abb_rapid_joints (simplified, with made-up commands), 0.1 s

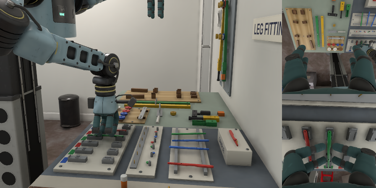R joints 38 62 -80 122 49 -74 153, 312 -216 6, 0 0 -100, 3 -100 0, 12, tips 19 -14 109, 19 14 109, -19 14 109, -19 -14 109. L joints 115 39 -92 102 -68 99 -25, 434 125 382, 0 0 -100, 0 -100 0, 112, tips 19 66 131, 19 -66 131, -19 -66 131, -19 66 131. Torso joints 773. Base. Camera 515 -957 316, -13 97 -23, 99 13 -1
T_ROB_R: MoveAbsJ [38.1,61.7,-80.2,122.4,49.1,-73.6,153.3], v10, fine, tool0;
T_ROB_R: g_MoveTo 12.0;
T_ROB_R: Set_thumb [18.6,-13.8,109.3];
T_ROB_R: Set_index [18.6,14.4,108.8];
T_ROB_R: Set_middle [-18.6,14.0,109.1];
T_ROB_R: Set_ring [-18.6,-13.8,109.0];
T_ROB_L: MoveAbsJ [114.7,38.7,-92.3,102.3,-68.3,98.6,-25.0], v10, fine, tool0;
T_ROB_L: g_MoveTo 111.7;
T_ROB_L: Set_thumb [18.6,66.1,131.0];
T_ROB_L: Set_index [18.6,-66.1,131.0];
T_ROB_L: Set_middle [-18.6,-66.1,131.0];
T_ROB_L: Set_ring [-18.6,66.1,131.0];
Set_torso [773.1];
Set_base [0.0,0.0,0.0];

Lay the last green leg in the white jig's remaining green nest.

T_ROB_R: MoveAbsJ [43.5,58.7,-80.7,118.8,53.6,-75.4,129.1], v300, fine, tool0;
T_ROB_R: g_MoveTo 13.9;
T_ROB_R: Set_thumb [18.6,-14.9,109.1];
T_ROB_R: Set_index [18.6,15.3,108.8];
T_ROB_R: Set_middle [-18.6,14.0,109.0];
T_ROB_R: Set_ring [-18.6,-14.7,109.0];
T_ROB_L: MoveAbsJ [114.7,38.6,-92.3,102.3,-68.3,98.6,-25.1], v10, fine, tool0;
Set_base [-0.1,0.0,0.0];
